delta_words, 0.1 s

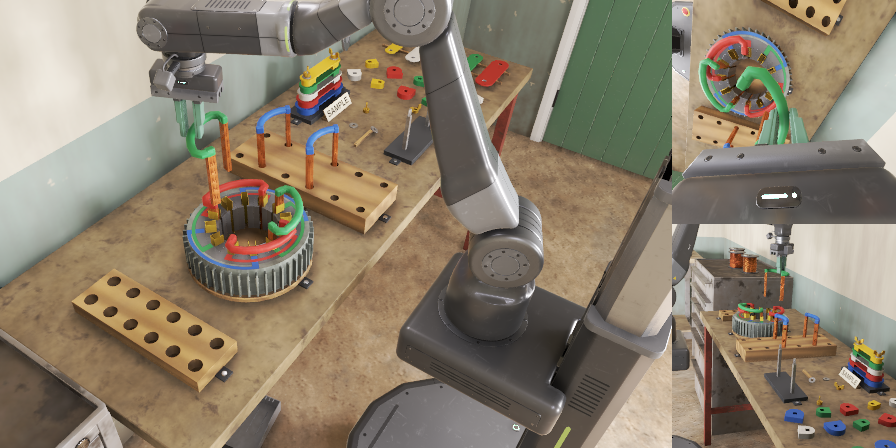R -225 607 900, -3 100 1, -100 -3 8, 15. Base. Camera 891, 3 67 74, 100 -5 0

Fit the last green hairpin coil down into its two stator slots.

R left 3 down 21 near 21 ccw 2 close 15 B500500500
